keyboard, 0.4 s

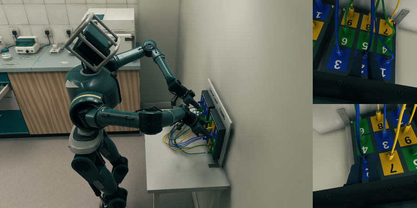R 277 829 939, 70 71 5, -7 0 100, 12. L 259 830 1194, 70 71 5, -7 0 100, 12. Base. Camera 1016, 1 56 83, 100 -1 0

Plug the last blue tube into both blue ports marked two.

R> d8 f1 q1 x12 L> d8 w2 x12
